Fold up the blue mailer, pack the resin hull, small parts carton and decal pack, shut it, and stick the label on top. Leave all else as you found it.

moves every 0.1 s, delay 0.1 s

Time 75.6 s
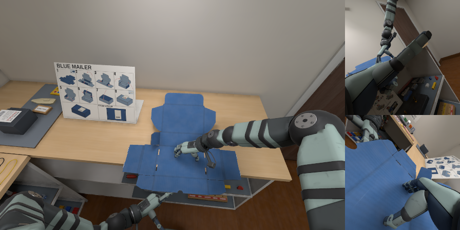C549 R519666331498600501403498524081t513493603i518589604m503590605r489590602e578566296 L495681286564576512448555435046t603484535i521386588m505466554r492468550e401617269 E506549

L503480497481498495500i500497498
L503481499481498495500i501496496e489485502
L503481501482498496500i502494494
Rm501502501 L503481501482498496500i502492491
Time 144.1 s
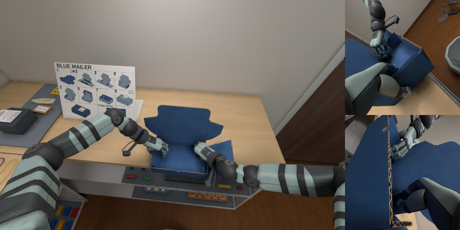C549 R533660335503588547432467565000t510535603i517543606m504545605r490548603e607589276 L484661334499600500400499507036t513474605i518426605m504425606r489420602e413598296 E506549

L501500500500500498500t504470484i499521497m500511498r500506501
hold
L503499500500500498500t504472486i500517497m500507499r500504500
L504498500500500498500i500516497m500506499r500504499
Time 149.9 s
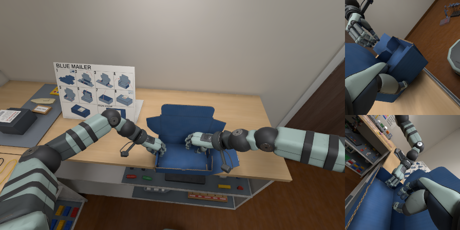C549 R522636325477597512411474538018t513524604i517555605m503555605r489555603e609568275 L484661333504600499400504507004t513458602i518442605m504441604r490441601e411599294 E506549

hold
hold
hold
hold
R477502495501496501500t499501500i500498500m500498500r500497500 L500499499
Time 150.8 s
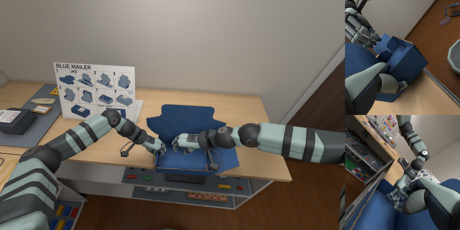C549 R507637322473596507408472528011t512527604i517550606m503551605r489551603e600570284 L484661333504600499400504507004t513458602i518442605m504441604r490441601e411599293 E506549

R450505489501491502500t500504500i500494500m500495500r500494499
R464510491501494502500t500504500i500494500m500495500r500495500
R480515494501497501500t500505500m500495500r500497500
R492511497t500505500
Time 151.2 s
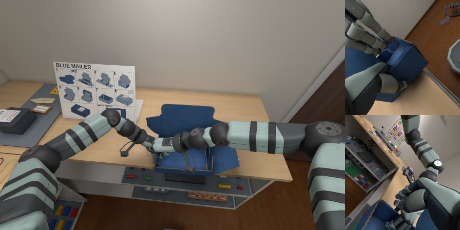C549 R486639318470595504406469516001t513531604i517544606m503545605r489544602e585573293 L484661333504600499400504507004t513458602i518442605m504441604r490441601e412599293 E506549

R498504499500499501500m500499500
R501500499t501505498i500497499m500498499
R501500499500500500500t501504498i500498499m500499499 Lt501483491i499518493m500506498r500505498
hold
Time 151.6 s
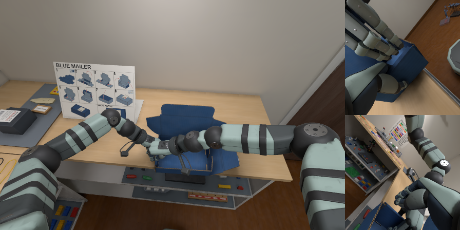C549 R484642318469595504406468515000t512534605i517542605m503542605r489542602e582575294 L484661333504600499400504507004t513458602i518442605m504441604r490441601e411599293 E506549

R501499499t501505498i500498499
Rt501506499m500499500 Lt501485493i500516495m500505499
R504502499500499500500 Lt500489495i501513496m500503499r501503499
R507504499500498500500 Lt500491497i501511497m500502500
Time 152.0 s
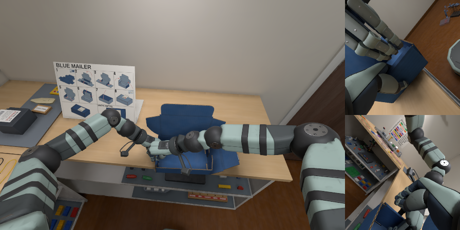C549 R484642318469595504406469515000t512533604i517540605m503541605r489542602e583575294 L484661333504600499400504507004t513458602i517442605m504441604r489442601e412599293 E506549

R509506500500497500500t501505499 Lt500493497i500509497m500501499r500502500
R509506500t501503499i500501500 Li499508498m500501500r500501500
R506508499500498500500 Lt500494497i499507498
R502510499 L500500499m499500500
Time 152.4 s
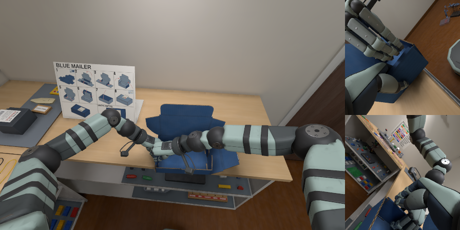C549 R487645318469595503406469512000t512533605i518540605m503541605r489542602e584576293 L484661333504600499400504507005t513459603i518442605m504441604r490441601e411599293 E506549

R500509499t501504498 L500501499t500495498i500506499
R500507499 L500502499r500501500
R500506499t501505498i501500500
R501506498i500498499m500499500r500498500 L501500498m501500500
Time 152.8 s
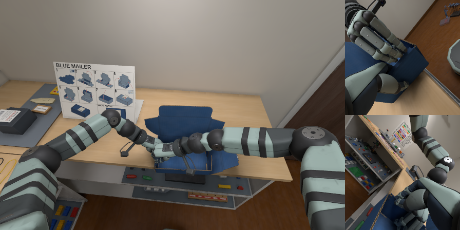C549 R487648318469595502406469511000t512533604i517540605m503540605r489542602e583578293 L484661333504600499400504507006t513460603i518442605m503440604r490441601e412599293 E506549

R501509498i500497499r500496500 L501501498
R501511499r500496500 L500502499
R501514499 L500503500
R502516499 L500503500500500500500
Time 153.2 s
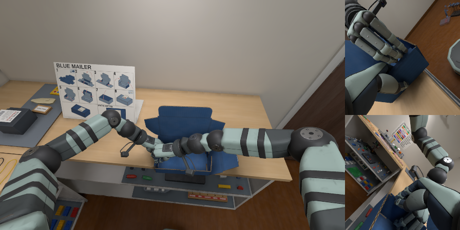C549 R487649319468595503406467510000t512533604i518540605m503539604r489539602e583579294 L484662334504600499400504507006t512460603i518442605m504440604r490441601e411599294 E506549

hold
hold
R503515499500501498500
Lt501494498
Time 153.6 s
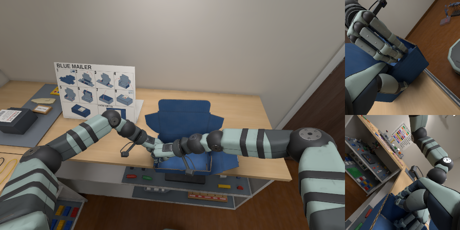C549 R486649320467594503406467510000t512533604i518540605m503539604r489538602e583579295 L484662334505600500400505507006t512460603i518442605m504440604r490441601e412600295 E506549

hold
R502515499
hold
hold
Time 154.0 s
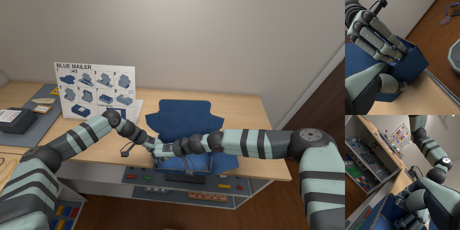C549 R487649320466594503407466511000t512533604i518540605m503539604r489538602e583579294 L484662334505600500400505507006t512460603i518442605m504440604r490441601e412600295 E506549

hold
hold
hold
hold
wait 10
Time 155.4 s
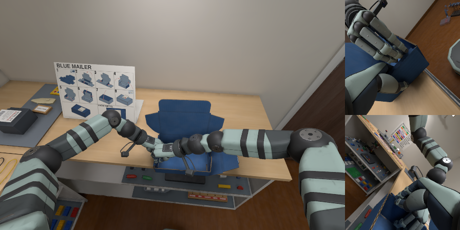C549 R486649320466594503407466511000t512533604i518540605m503539604r489538602e583579294 L484662334505600500400505507006t512460603i518442605m504440604r490441601e412600295 E506549

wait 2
Rt500504498
Lm500501500
R502514499 Lt501495498i500504499r499500500
R503509499 Lt501496499m499500500
R502503499e499502500 Li500503499
R500497499 Lt501497499i500503499m500499500
R499492498 Lr501500500
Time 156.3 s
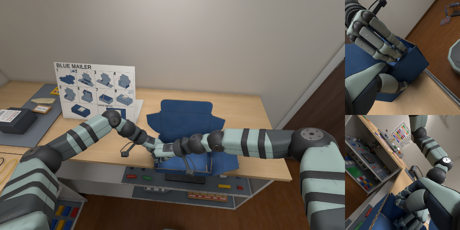C549 R487649319468595503406467511000t512533604i518540605m503539605r489538602e583579294 L484662334505600499400505507006t513460604i518442605m503440604r489441601e412600294 E506549

R497489497
R495488497i500501500m500501500r500504500
R496493498 Li500503500
Lt500498499r500499501
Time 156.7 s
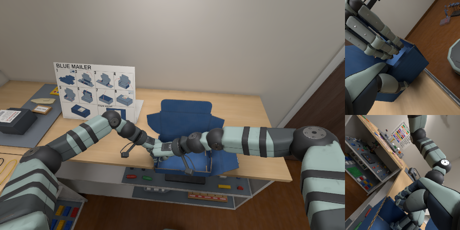C549 R486646318469595503406468511000t512533604i518540605m503540605r489539602e583577293 L484663333504600499400504507007t513460604i518442605m504440604r490440601e412600293 E506549

Rt501504499
hold
Lr500501500
R501504499 Li500502499
R500509499
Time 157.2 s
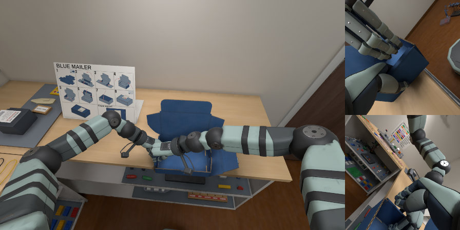C549 R485645318469595503406468511000t512533604i518540605m503541605r489542602e583577293 L484663333504600499400504507007t513461603i518442605m504440604r490439602e412600293 E506549

R500510499 Lr500501500
R501508499
R501508498
R500508498i500498499m500499500r500497500 Lt500498500
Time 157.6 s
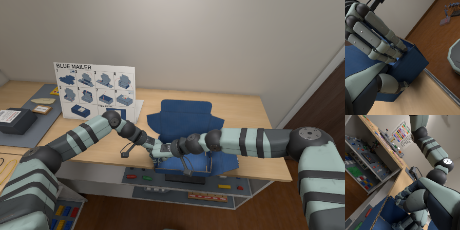C549 R486649318469595503406468511000t512533604i518540605m503541605r489542602e582579293 L484663333504600499400504507007t513460603i518441605m504440604r490440602e412600293 E506549

R501510498t501507498i500496498m500498500r500496500 Lr500501500
R502513499t501508498
R502513499 Lt500497499
Lr500501500
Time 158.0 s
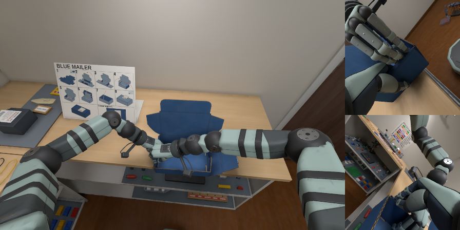C549 R485649319467594504406467511000t511533604i518538604m503540604r489539602e582580294 L484663334504600500400504507008t513461604i518442605m504440604r490441602e412600294 E506549

Rt502508498i499497498
hold
hold
Lt501497499
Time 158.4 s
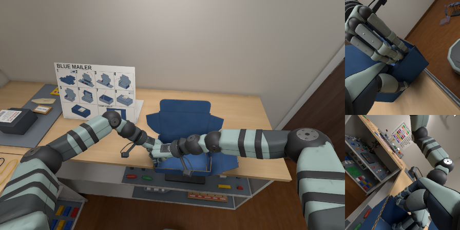C549 R485649319467594504406467510000t511534604i518538604m503540604r489538602e582580295 L484663334504600500400504507008t512461604i518442605m504440604r490441602e412600294 E506549

Lt500498499i500501500
Lt499500500i500501500
R502514499 Lt500501500i500499500m500499500r500499500
hold
R503514499498501498500 Lt500501500i500498500m500498500r500498500
Lt500501500i500498500m500498500r500498500
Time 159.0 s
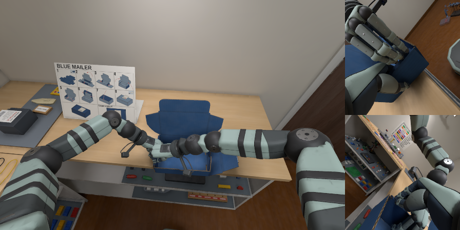C549 R485649319467594504406467510000t511534604i518538604m503540604r489538602e582580295 L484663334504600500400504507010t512462604i518441605m504439604r490440602e412600295 E506549

Lt500506500i500495500m500495500r500495500
Lt500513500i500491500m500491500r500492500
Lt501519500i500488500m500489500r500490500
Lt501522500i500487500m500488500r500489500
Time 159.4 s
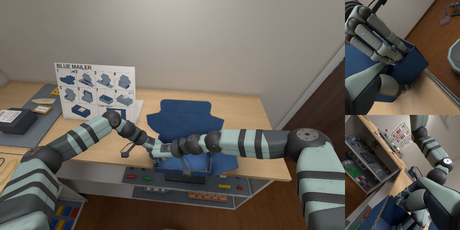C549 R485649319467594504406467511000t511534604i518538604m503540604r489538602e582580295 L484663334504600500400504507025t512470604i518434605m504432605r489434603e412600294 E506549

Lt501520500i500487500m500488500r500489500
Lt500513500i499492501m500492501r500493500
Li499497500m500497500r500498499
Li500501500m500501500
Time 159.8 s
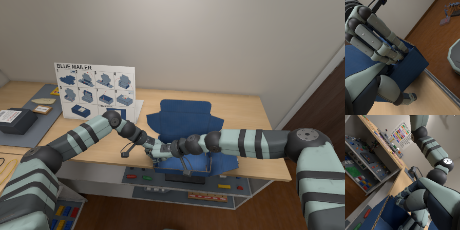C549 R485649319467594504406467511000t511534604i518538604m503540604r489538602e582580295 L484663334504600500400504507060t513492604i518419605m503419605r489422603e412600294 E506549

Li500503500m500502500r500502500
Li500503500m500503500r500502500
Li500503500r500503500
Li500503500m500503500r500503500
L501500500i500503500m500503500r500503500
L502500500500499501500m500503500
R502515498 L504500501500499503500i500503500m500503500
